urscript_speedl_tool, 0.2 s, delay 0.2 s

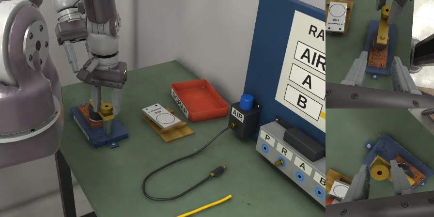R -122 544 823, -1 100 0, -98 -1 22, 40. L -193 495 949, 32 79 -53, -86 1 -51, 45. Base. Camera 1424, 2 55 83, 100 -3 0

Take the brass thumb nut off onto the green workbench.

speedl(in_tool([0.000, -0.002, -0.001, 0.00, 0.00, -0.08]), a=5) # right
rq_move(255) # right
speedl(in_tool([0.000, 0.000, 0.000, 0.00, 0.00, 0.00]), a=5) # left
rq_move(132) # left
set_base([0.000, 0.000, 0.00])
